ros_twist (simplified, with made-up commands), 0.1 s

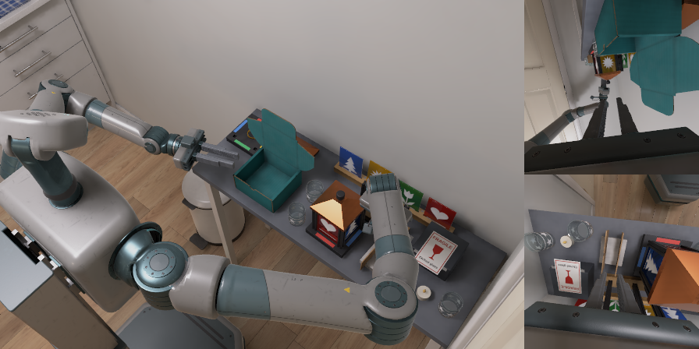R 621 -455 131, 20 -6 -98, 5 100 -5, 24. L 505 13 204, 34 -94 0, 94 34 0, 24. Base. Camera -80 -713 1405, 40 42 -81, 64 -76 -7

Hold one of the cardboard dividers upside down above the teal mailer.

right_twist: {linear: {x: 0.018, y: -0.057, z: -0.070}, angular: {x: -0.01, y: -0.03, z: 0.00}}
right_gripper: {position: 0.024}
left_twist: {linear: {x: -0.003, y: -0.001, z: -0.001}, angular: {x: 0.00, y: 0.00, z: 0.00}}
left_gripper: {position: 0.024}
cmd_vel: {linear: {x: 0.000, y: 0.000}, angular: {z: 0.00}}
